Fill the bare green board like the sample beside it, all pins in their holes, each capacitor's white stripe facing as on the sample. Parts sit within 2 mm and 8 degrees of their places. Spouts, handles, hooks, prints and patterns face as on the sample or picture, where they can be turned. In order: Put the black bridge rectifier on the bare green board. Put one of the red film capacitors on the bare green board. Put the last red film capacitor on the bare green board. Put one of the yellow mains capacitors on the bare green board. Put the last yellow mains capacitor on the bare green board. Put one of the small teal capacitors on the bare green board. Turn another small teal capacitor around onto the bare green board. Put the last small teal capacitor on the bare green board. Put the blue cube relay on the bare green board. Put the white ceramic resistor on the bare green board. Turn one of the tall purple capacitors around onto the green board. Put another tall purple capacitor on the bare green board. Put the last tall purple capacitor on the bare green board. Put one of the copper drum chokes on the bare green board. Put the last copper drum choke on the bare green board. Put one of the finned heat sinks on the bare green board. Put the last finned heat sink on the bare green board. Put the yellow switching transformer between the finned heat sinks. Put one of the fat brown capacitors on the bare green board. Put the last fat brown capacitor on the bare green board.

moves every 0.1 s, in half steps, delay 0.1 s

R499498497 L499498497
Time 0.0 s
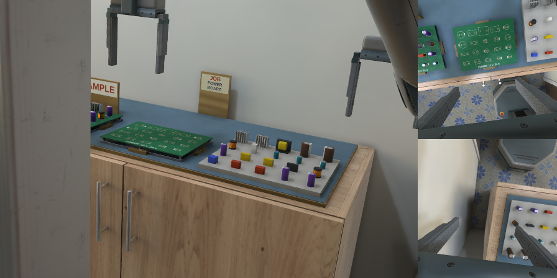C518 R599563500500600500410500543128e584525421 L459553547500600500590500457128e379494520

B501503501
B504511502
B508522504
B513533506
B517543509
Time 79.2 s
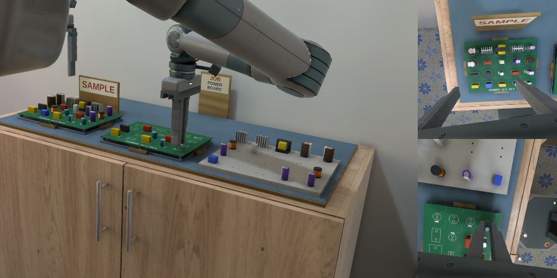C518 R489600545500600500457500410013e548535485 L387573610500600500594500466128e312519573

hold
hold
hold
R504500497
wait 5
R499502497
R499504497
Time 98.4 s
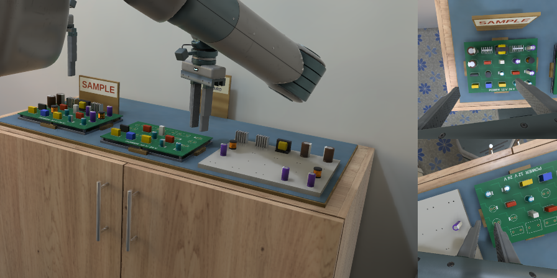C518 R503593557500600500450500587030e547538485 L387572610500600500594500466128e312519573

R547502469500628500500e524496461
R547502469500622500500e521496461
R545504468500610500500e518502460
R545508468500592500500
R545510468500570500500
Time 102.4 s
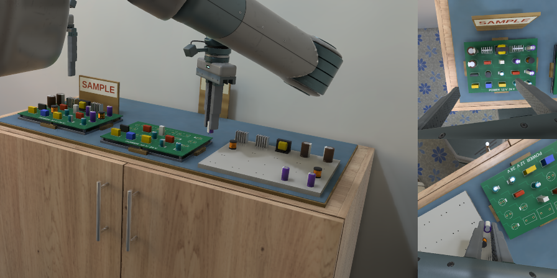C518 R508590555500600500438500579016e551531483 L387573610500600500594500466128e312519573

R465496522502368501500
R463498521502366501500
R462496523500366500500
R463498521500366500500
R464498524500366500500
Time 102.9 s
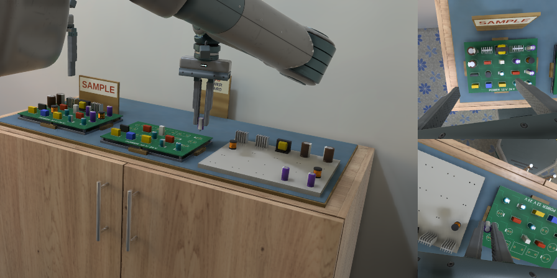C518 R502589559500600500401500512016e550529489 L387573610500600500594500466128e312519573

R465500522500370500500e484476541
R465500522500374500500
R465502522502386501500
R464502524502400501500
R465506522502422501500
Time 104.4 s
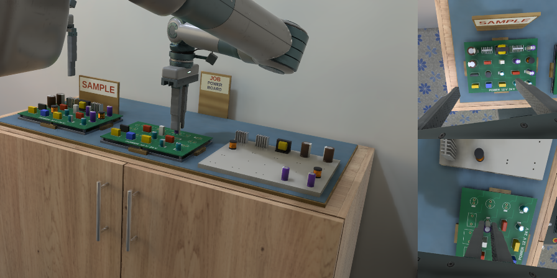C518 R486598570500600500457500410016e540528503 L387573610500600500594500466128e312520573

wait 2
R499500497
R499502497
R499506497
R499510497500502500500
R499512497
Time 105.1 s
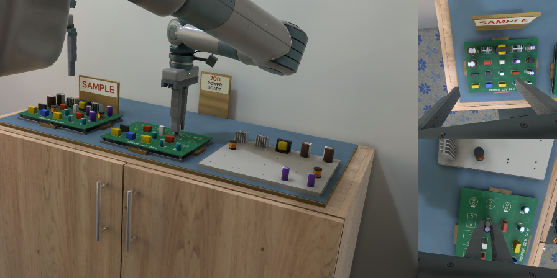C518 R487599570500600500457500410016e540528503 L387573610500600500594500466128e312520573

R499514497
R501514498
R501510498
hold
hold
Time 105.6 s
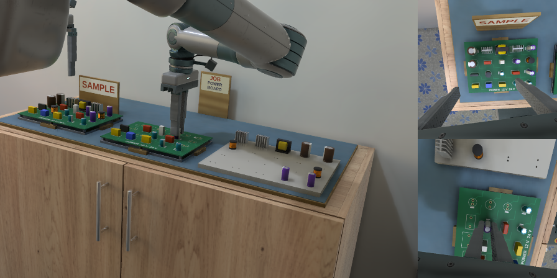C518 R486601570500600500457499410016e539529503 L387573610500600500594500466128e312520573

R501502498500500500514
hold
hold
hold
R499492497
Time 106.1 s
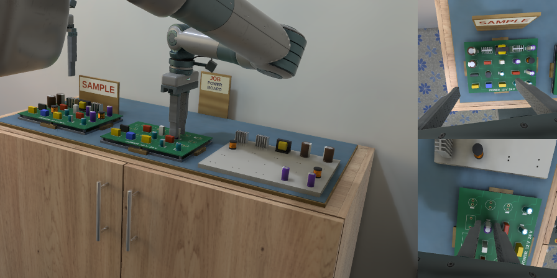C518 R487602570500600500457499410030e539530503 L387573610500600500594500466128e312520573

R499478497
R502460496
R506442494
R519436483
R547444460
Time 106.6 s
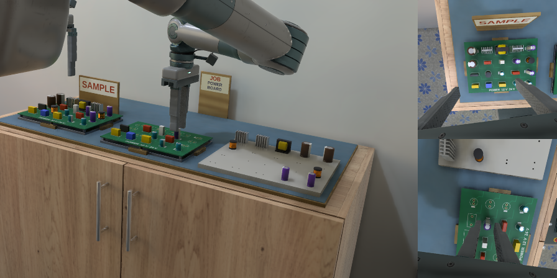C518 R487596569500600500457500410030e540528503 L387573610500600500594500466128e312520573

R579460436
R604476416e577472406
R617488404e580472389
R621494400
R621496400
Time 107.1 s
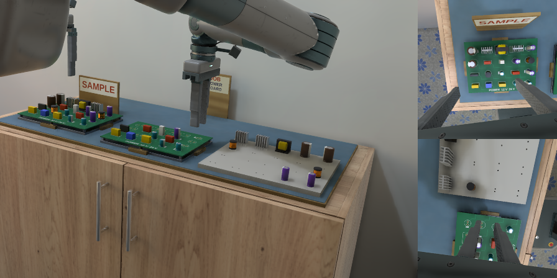C518 R503590557500600500457500410030e552522490 L387572610500600500594500466128e312520573

R623498401
R623498401
R623500401500502500500
R621498400
R621498400
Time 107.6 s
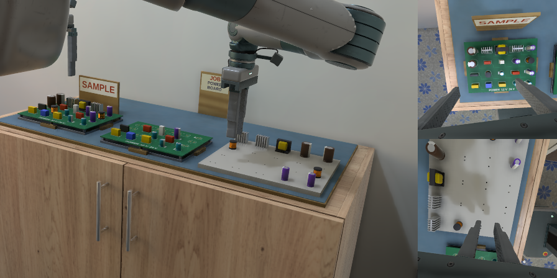C518 R527590539499600500456500410030e564517465 L387573610500600500594500466128e312519573

R621498400
R623498401
R623500401
R623504401499502497500
R617514404
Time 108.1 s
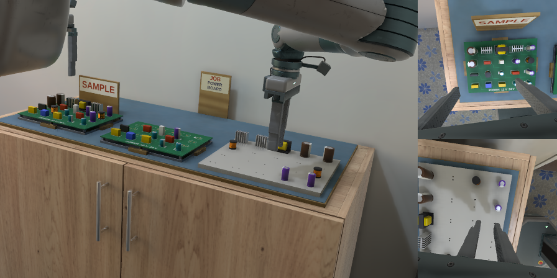C518 R550590520499600500456500410030e570509440 L388572610500600500594500466128e312519573

R605528414
R583542429
R556554453500500500500
R528558474
R510550490
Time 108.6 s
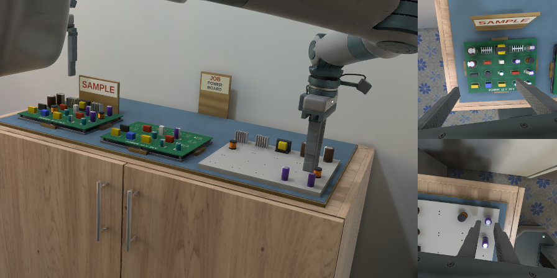C518 R568597506500600500455500411030e570504425 L388572610500600500594500466128e312519573

R502536496e500508512
hold
hold
hold
hold
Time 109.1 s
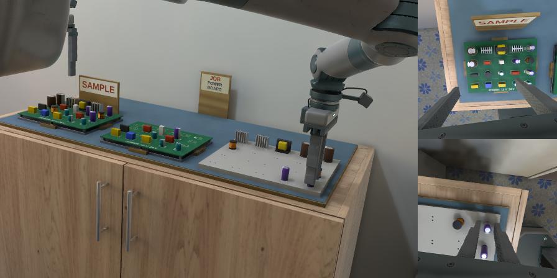C518 R569603506500600500455500411030e570505426 L388573610500600500594500466128e312520573

hold
hold
hold
R496498500
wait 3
R498496499500500500483
hold
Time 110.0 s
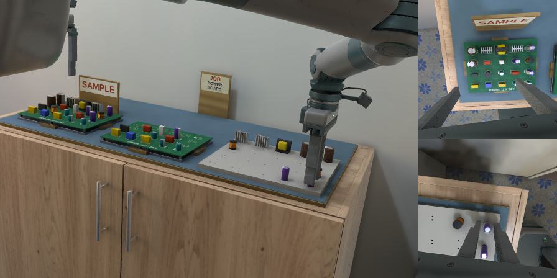C518 R568603506500600500455500411030e570505426 L388572610500600500594500466128e312519573

hold
hold
hold
R498486499500500500496
R496472498
R495450502
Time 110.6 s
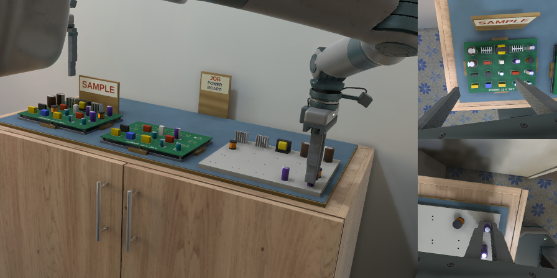C518 R568602506499600500455500411016e570505426 L388572610500600500594500466128e312520573

R488432505
R463430521
R431440542
R403460561
R387474572
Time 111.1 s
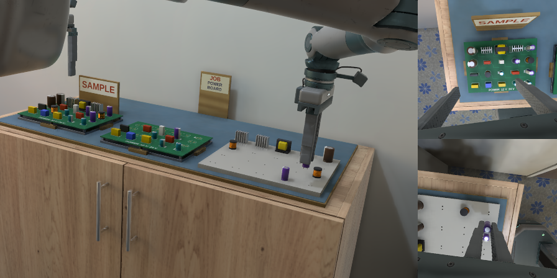C518 R561591511500600500455500411016e570503428 L388572610500600500594500466128e312520573

R381486578500498500500
R379492579
R377496578500498500500e487540614
R376496580
R374496579
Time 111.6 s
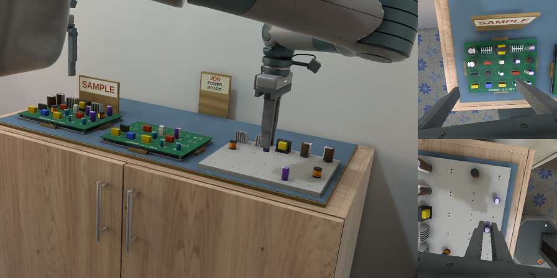C518 R540589524500600500456500410016e569510443 L388572610500600500594500466128e312519573

R374498579500498500500
R377498578
R377498578
R377500578
R377502578502498501500
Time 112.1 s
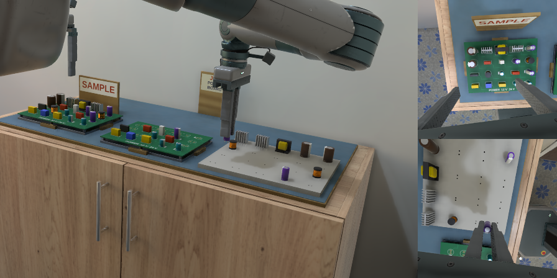C518 R515589541500600499457499410016e562519470 L388573610500600500594500466128e312519573

R381508576
R389512569e436528611
R413526555
R438536539
R465540522
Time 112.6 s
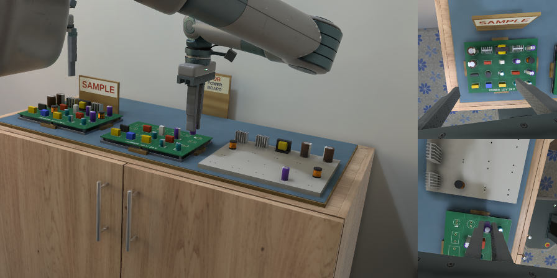C518 R495593554500600500458500409016e551525489 L387573610500600500594500466128e312520573

R482536508
R495524502
hold
hold
hold
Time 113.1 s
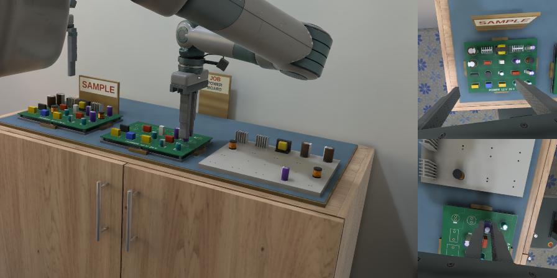C518 R493598555500600500458500409016e549527491 L387573610500600500594500466128e312520573

R499500497
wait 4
R502498496
hold
hold
hold
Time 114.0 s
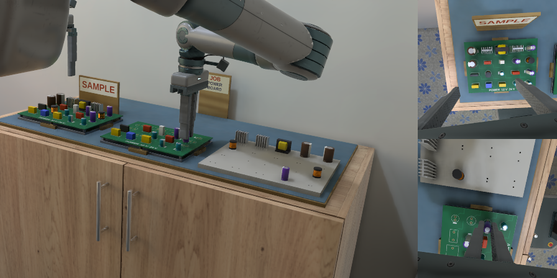C518 R493598555499600500458500409016e549528490 L387573610500600500594500466128e312520573

hold
R499500497
R499502497
R499506497498502499500
R499510497
R498512499
R500514500
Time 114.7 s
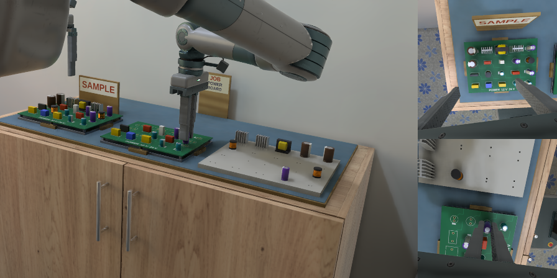C518 R493599555500600499457499410016e549528490 L387573610500600500594500466128e312520573

R500514500
R501510498
hold
hold
R499502497500500500514
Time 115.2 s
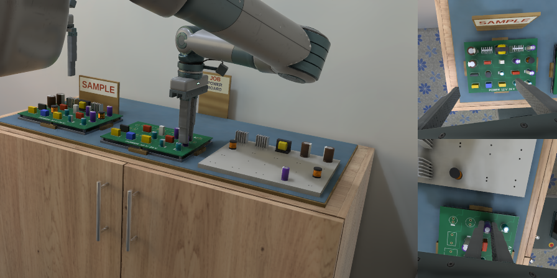C518 R493601555500600499457499410016e548529491 L387572610500600500594500466128e312520573

hold
hold
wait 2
R501498498
R501490498
R501478498
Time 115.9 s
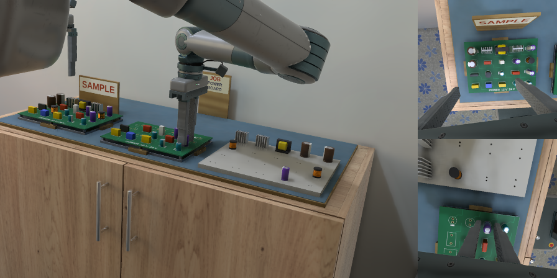C518 R493602555500600499457499410030e548529490 L387573610500600500594500466128e312520573

R502460496
R506440494
R521434482
R552444460
R584464439
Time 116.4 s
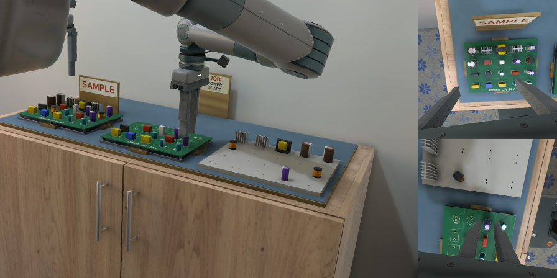C518 R494595554500600499457499410030e550526490 L387573610500600500594500466128e312520573

R604478423
R613488419
R615494415
R615498415500500500500e550460381
R615498415
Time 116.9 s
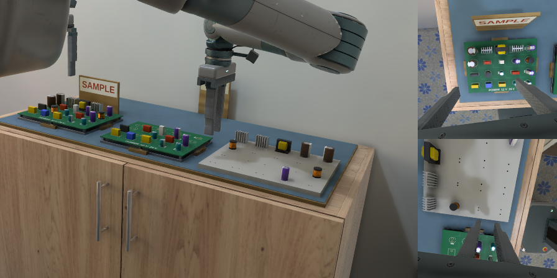C518 R515590540500600500457499410030e563519467 L388572610500600500594500466128e312520573

R615498415
R615498415
R614500417
R614506417
R611516419
